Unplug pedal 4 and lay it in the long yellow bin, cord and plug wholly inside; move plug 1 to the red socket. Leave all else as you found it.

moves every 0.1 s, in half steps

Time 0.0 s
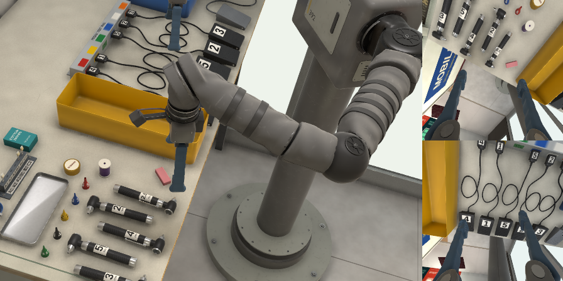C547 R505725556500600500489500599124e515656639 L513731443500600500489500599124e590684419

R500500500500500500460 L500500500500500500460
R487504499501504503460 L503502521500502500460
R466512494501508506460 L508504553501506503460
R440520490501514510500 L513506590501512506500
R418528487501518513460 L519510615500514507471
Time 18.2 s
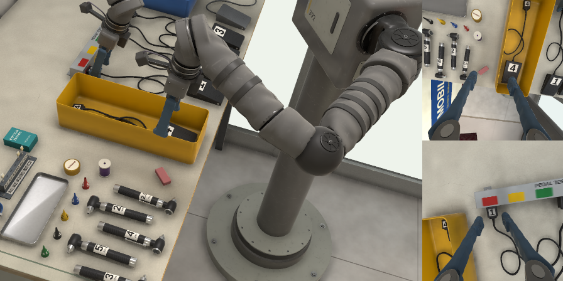C547 R456755548472596506525501597047e509675617 L506726474485599504526500597077e581689426

R537388491
R537392491
R534400491
R526422493
R515452495
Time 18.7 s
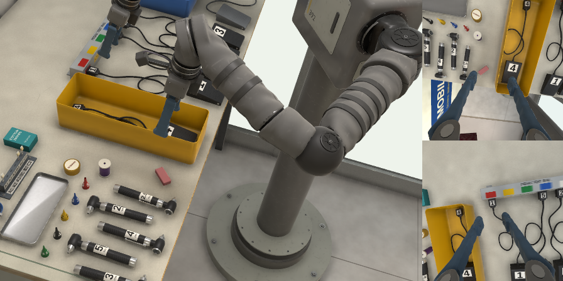C547 R462736547472596506525501597047e510662620 L506726474485599504526500597077e581689426

hold
hold
hold
hold
hold
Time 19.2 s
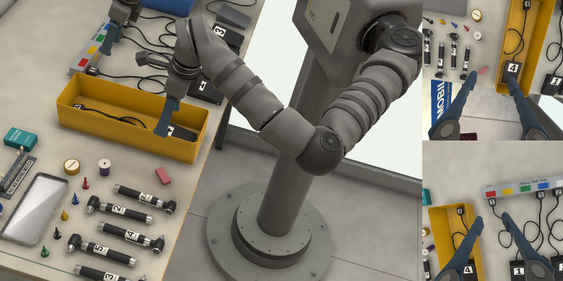C547 R463734547473596507525500597047e511660619 L506726474485599504526500597077e581689426

hold
hold
hold
hold
hold
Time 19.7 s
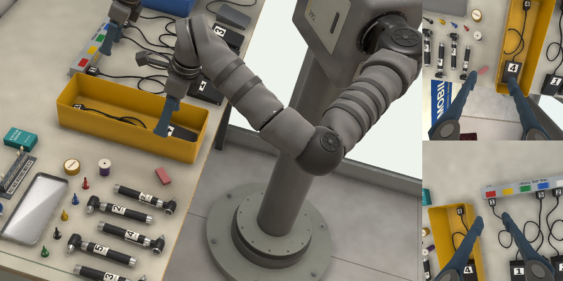C547 R463734547473596507525500597047e511660619 L506726474485599504526500597077e581689426

done
